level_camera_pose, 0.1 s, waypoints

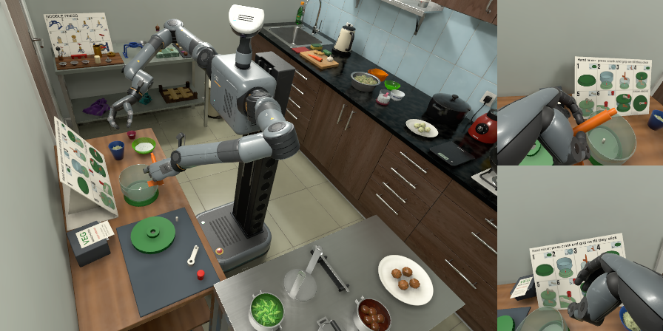R -448 816 1113, 20 68 -71, -97 6 -22, 32, tips 17 23 124, 26 71 125, 6 71 125, -15 71 121. L -263 861 894, -33 77 55, 82 -7 57, 5, tips 18 -28 108, 25 -54 109, 6 -45 63, -14 -43 56. Base. Camera 1892, 8 66 75, 99 -12 0
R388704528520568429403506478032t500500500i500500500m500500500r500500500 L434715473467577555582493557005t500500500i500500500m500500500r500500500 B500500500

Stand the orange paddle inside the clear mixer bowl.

R395702519524558422403510478032 L425715479466576556581494558000t501498498i499506497
